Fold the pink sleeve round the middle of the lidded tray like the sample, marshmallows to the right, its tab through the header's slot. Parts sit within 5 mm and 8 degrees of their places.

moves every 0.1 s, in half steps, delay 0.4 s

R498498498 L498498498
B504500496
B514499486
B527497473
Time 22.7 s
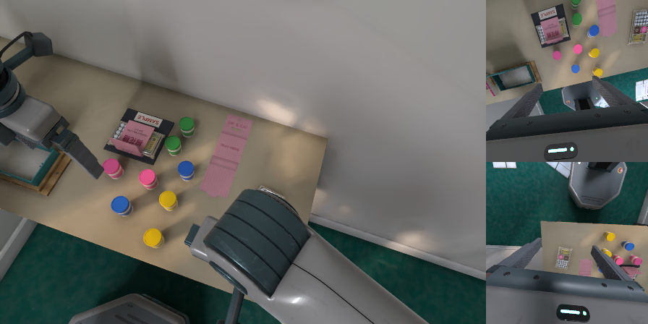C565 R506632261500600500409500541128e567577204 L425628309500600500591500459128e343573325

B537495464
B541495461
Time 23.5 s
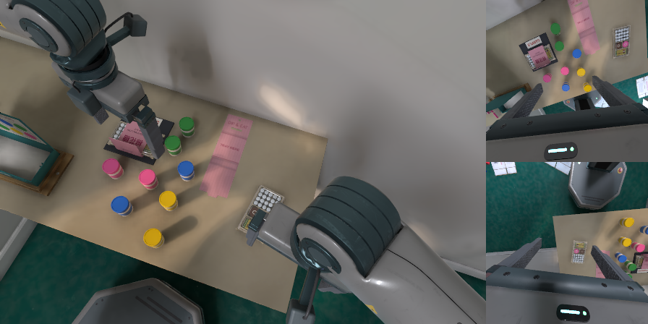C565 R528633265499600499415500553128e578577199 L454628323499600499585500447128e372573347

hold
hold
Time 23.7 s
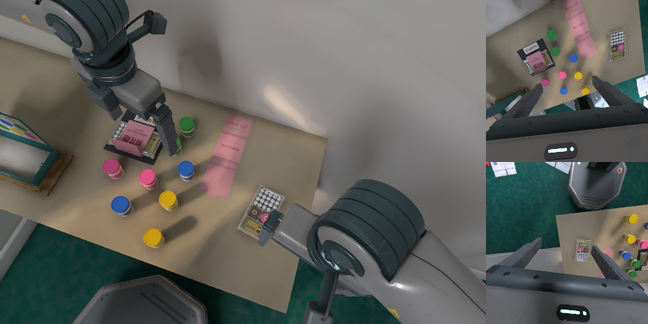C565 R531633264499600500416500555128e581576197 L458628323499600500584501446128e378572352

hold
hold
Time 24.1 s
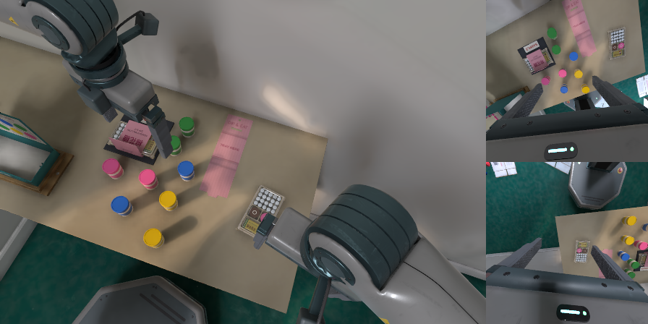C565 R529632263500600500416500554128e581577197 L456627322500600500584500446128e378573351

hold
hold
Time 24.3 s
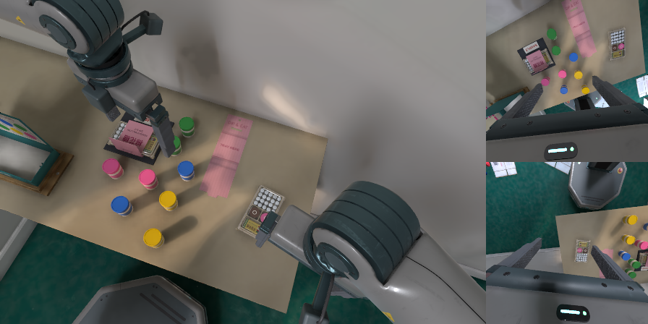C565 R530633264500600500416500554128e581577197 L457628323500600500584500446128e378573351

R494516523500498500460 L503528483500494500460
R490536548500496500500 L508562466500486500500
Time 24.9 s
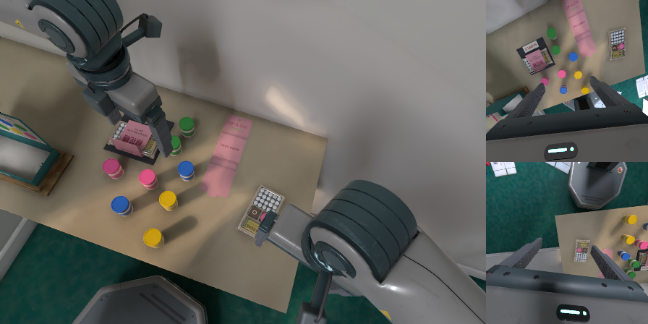C565 R529634265500600500416500554111e581577198 L457630321500600500585500447101e378573351

R479608603502492500500 L518630440500476498500
R480608597502494498500e464560585 L512602453500482498500
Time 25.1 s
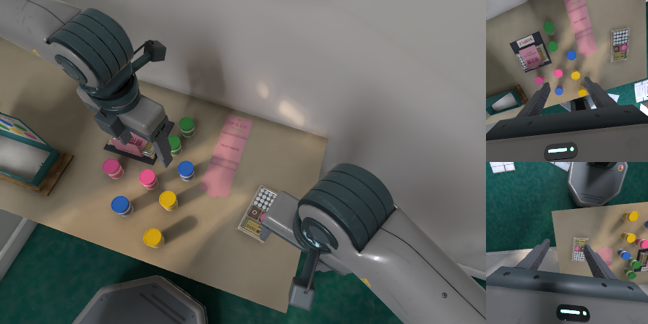C565 R528640272500600499415500552088e580579204 L459640317499600500588501453088e381577352

R484596582504494497500e468554571 L507560472500490498500
R488578561e474540551
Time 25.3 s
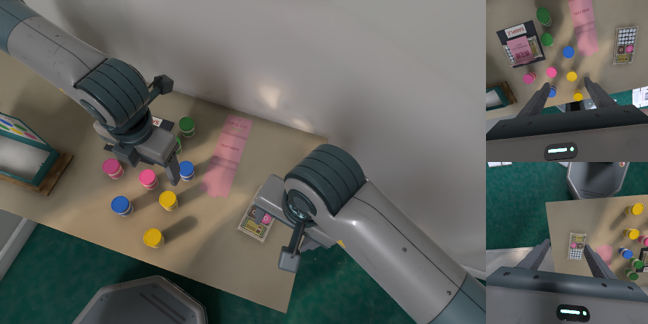C565 R526646280499600499414500551088e578584213 L460650312499600500591501459088e387585352

R492546536
R496520515
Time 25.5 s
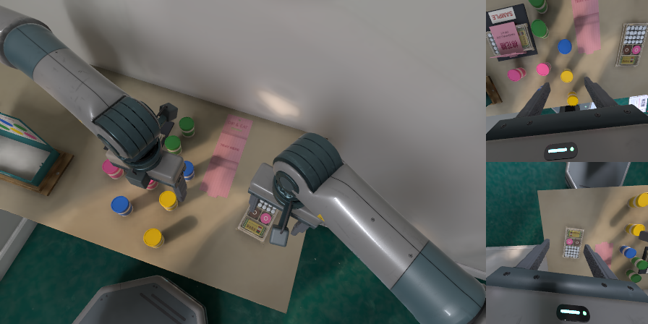C565 R524658291499600499413500548088e575589221 L463665306499600500595501468088e391592352

hold
hold
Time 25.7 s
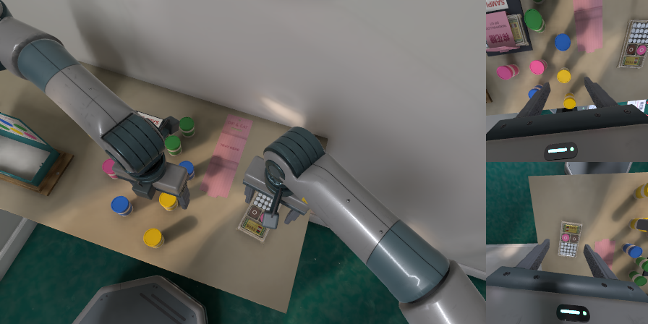C565 R523667298500600499412500547088e572594228 L464670304500600500596500471088e394597351

hold
hold
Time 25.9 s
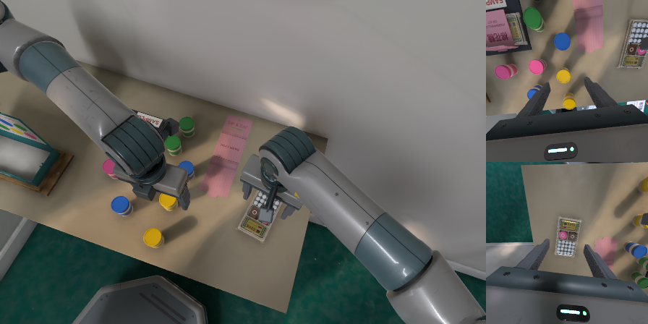C565 R522671301500600499412500547088e570597231 L464670303500600500596500471088e394597351

hold
R498496498
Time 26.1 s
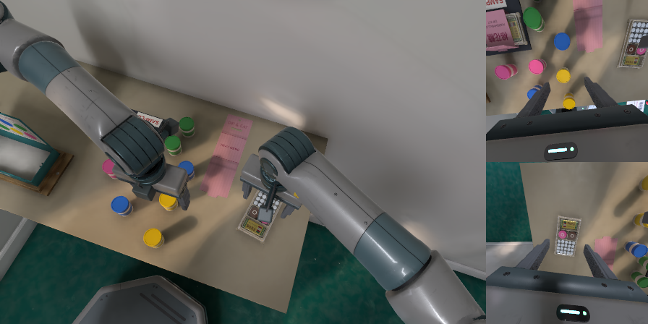C565 R522671301500600500412500547088e570597232 L464670303500600500596500471088e394597351

L497498496
hold
R498496498
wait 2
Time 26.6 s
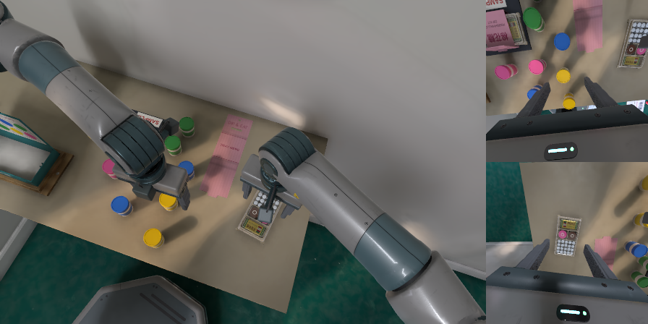C565 R522671301500600500412500547088e570597231 L464670303500600500596500471088e394597351

hold
R500514498
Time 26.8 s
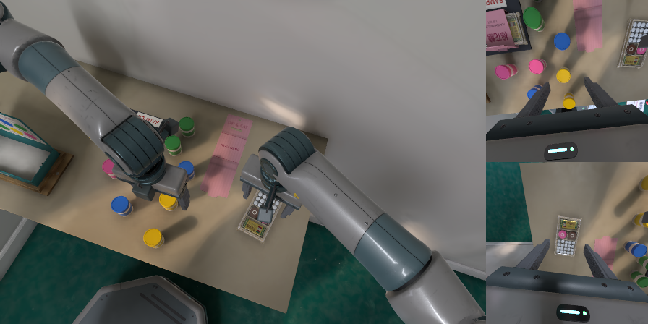C565 R522671301500600500412500547088e570597231 L463670303500600500596500471088e394597351

R500530498
R500554498498498500500
R500570498
R498578498
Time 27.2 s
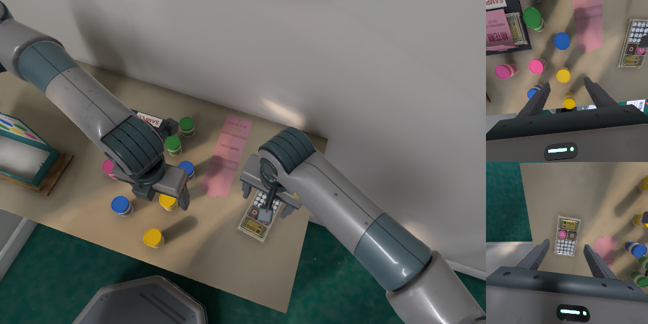C565 R522671301500600500412500547088e570597231 L463670303500600500596500471088e394597351

R500576498
R498554500
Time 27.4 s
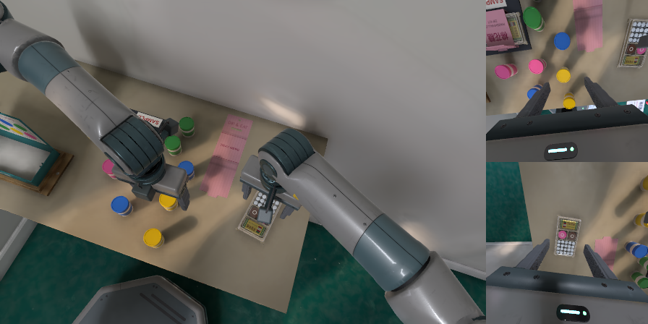C565 R522672301500600500412500547088e570598231 L463670303500600500596500471088e394597351

R498534498
R498514498
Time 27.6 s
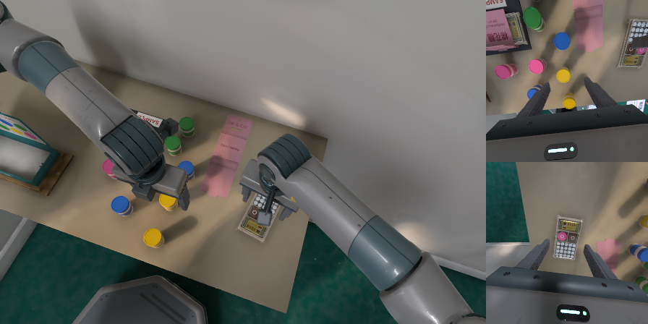C565 R523677301500600500411500546088e570601232 L463670303500600500596500471088e394597351

hold
hold
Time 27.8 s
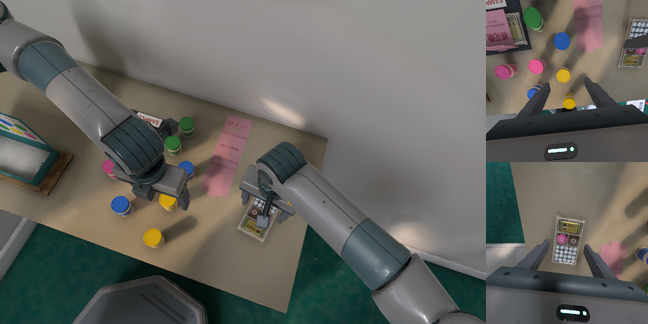C565 R523684301500600499411500546088e569605232 L463670303500600500596500471088e394597351

R500498500500500500497
hold
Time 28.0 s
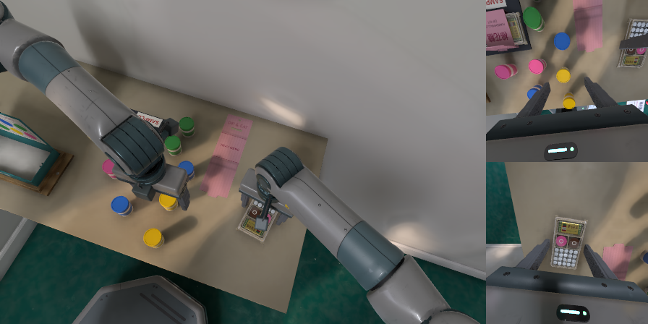C565 R523690301500600499411500546088e569608232 L463670303500600500596500471088e394597351

R500498500500500500497
R498498498
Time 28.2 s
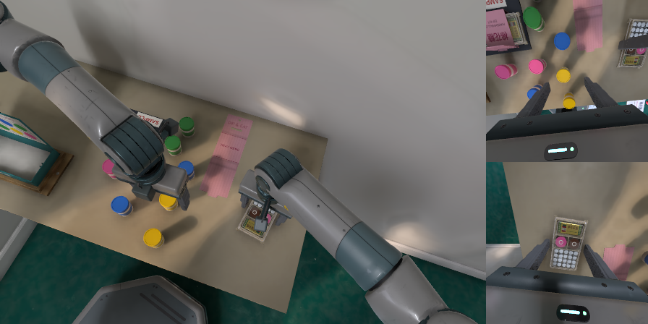C565 R522690301500600499411500546088e569608232 L463670303500600500596500471088e394597351

R498498498502500500497
hold
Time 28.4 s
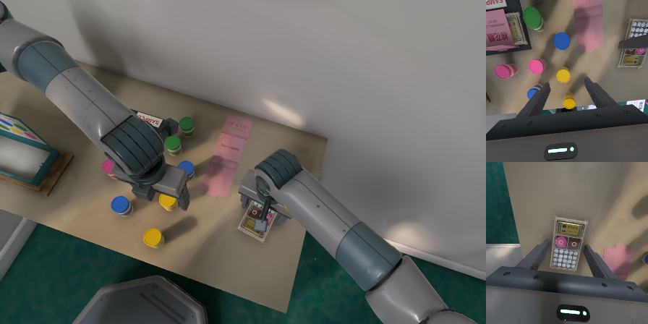C565 R522690301500600499411500546085e569608232 L463670303500600500596500471088e394597351

R500498498500500500497
hold
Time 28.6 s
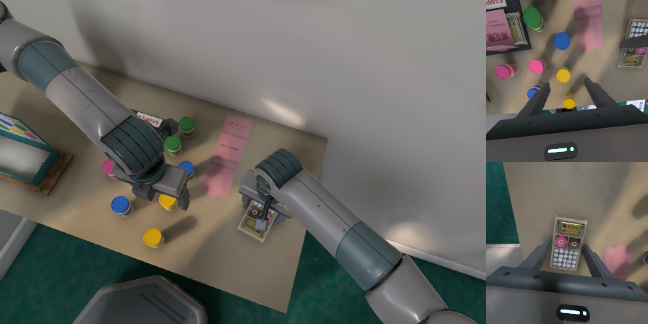C565 R523691301500600499411500546082e569608232 L463670303500600500596500471088e394597351

R498498498500500500497
hold
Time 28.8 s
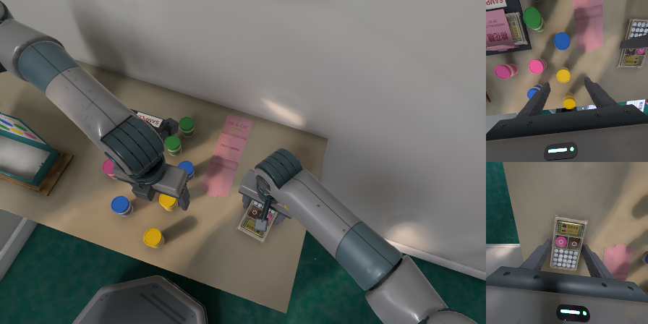C565 R522690301500600499411500546079e569608232 L463670303500600500596500471088e394597351

R498498498500500500497
hold
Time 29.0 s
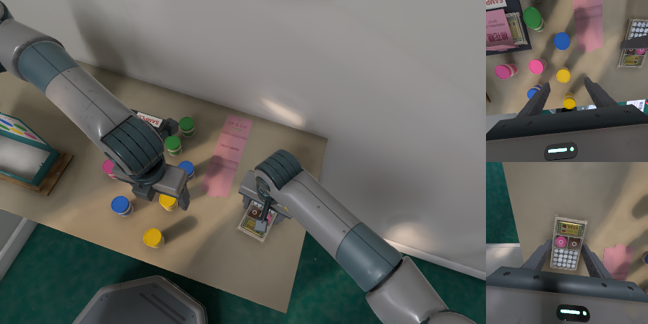C565 R523691301500600500411500546076e569608232 L463670303500600500596500471088e394597351

hold
hold
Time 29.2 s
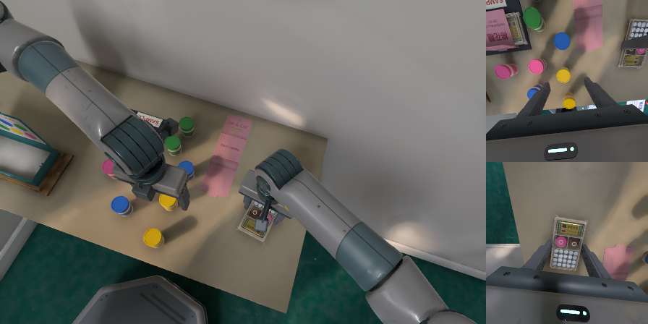C565 R523691301500600499411500546074e569608232 L463670303500600500596500471088e394597351

R500474498
R498446500500502500500
R495410509500508500500
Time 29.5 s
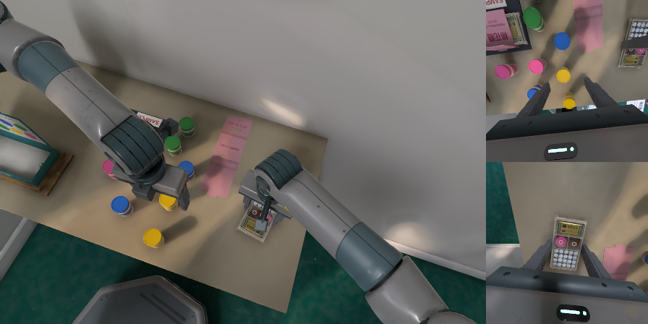C565 R522690301500600500411500546073e569608232 L463670303500600500596500471088e394597351

R486390525500520500500
R469390564500552500500
R453408602500582500500
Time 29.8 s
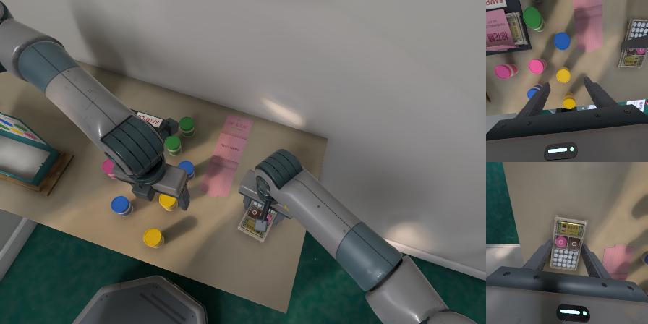C565 R522690301500600499411500546073e569608232 L463670303500600500596500471088e394597351

R441442626500604500500
R434472635500610500500e407484620 L500498502
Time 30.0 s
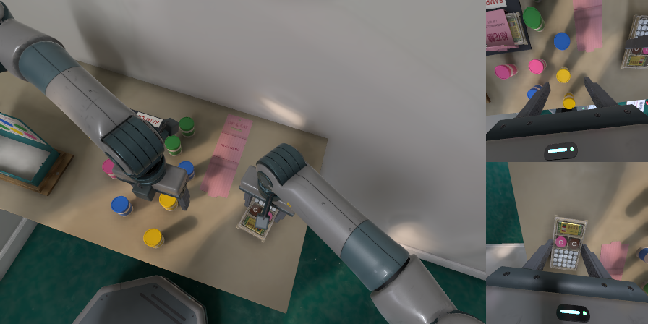C565 R522683302500600499412500547073e569604232 L463670303500600500596500471088e394597351

R435494637502614498500 L519498507
R435506637502612498500 L545498512
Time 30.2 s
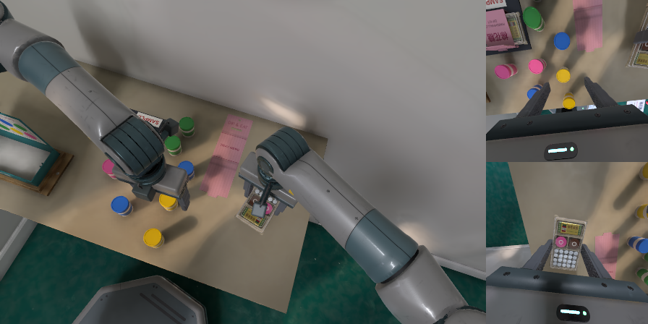C565 R521673306500600500418500557073e568599235 L463670303500600500596500471088e394597351

R439534630502608498500 L575498521e549494489
R447564615502594500500 L592498529500498500500
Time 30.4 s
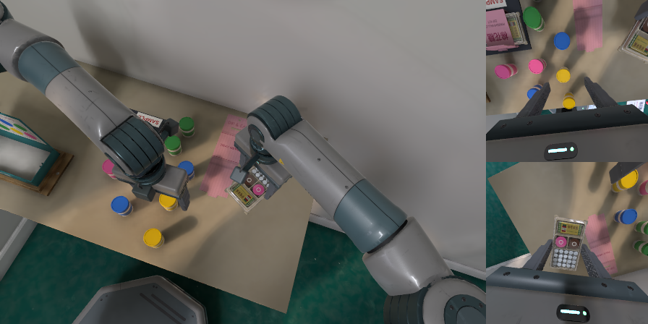C565 R516667317499600500438500579073e561597245 L463670303500600500596500471088e394597351

R466576575504564499500 L590498527
R484566535 L573500522
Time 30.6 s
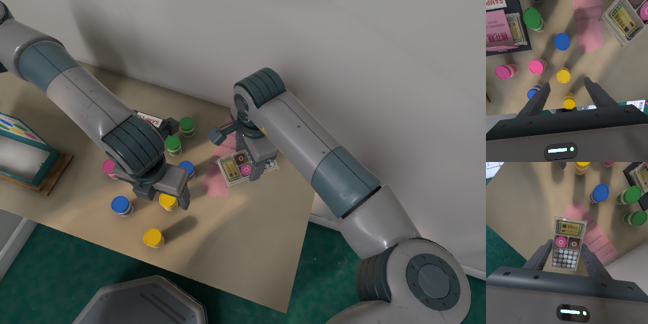C565 R510666329500600499468501595073e553595255 L464670304500600500596500471088e395598351

R499540508 L544498511
hold
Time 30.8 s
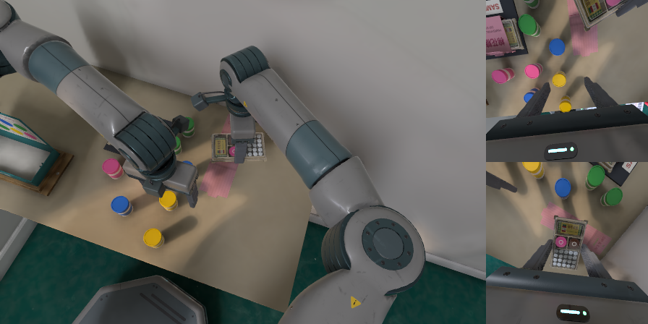C565 R506667338500600499493501600073e542596265 L468670305500600500596500471088e399598350

hold
L500498500
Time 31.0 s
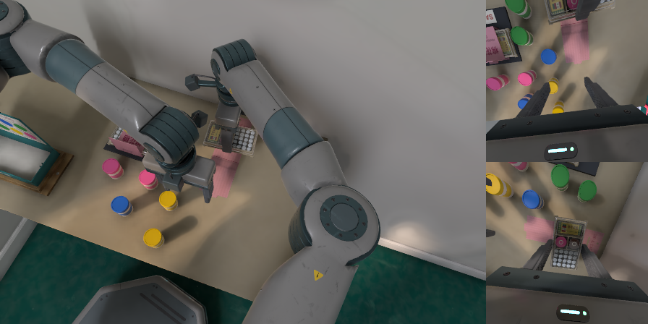C565 R500675349499600498525502597073e533600271 L478670308499600499596500471088e405597349

hold
hold
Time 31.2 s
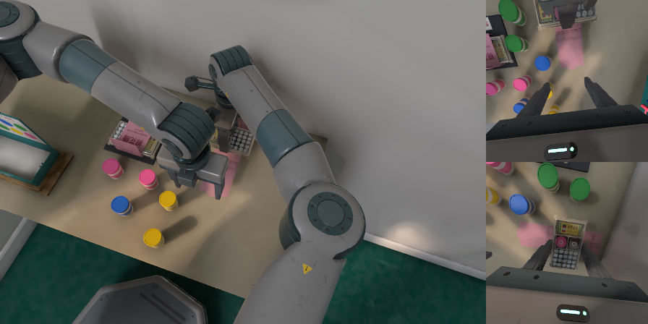C565 R500679350500600499529501596073e531602272 L483670310499600499596500472088e408597348

hold
L499498496
